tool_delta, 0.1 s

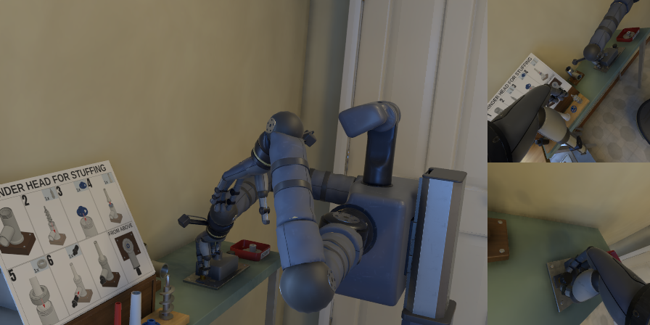R -72 624 1641, 0 100 0, -34 0 94, 13, tips 14 28 124, 15 66 125, 6 45 63, -9 42 57, -22 42 51. L 28 352 1277, 0 100 0, 71 0 -70, 96, tips 15 12 123, 21 -106 124, 4 -106 125, -13 -107 122, -28 -104 102. Base. Camera 669, 1 19 98, 100 -7 0

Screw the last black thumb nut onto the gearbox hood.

R501501500500500451502t500498500i500501500m500500500r500500500l501500500 L500500500 B500500500
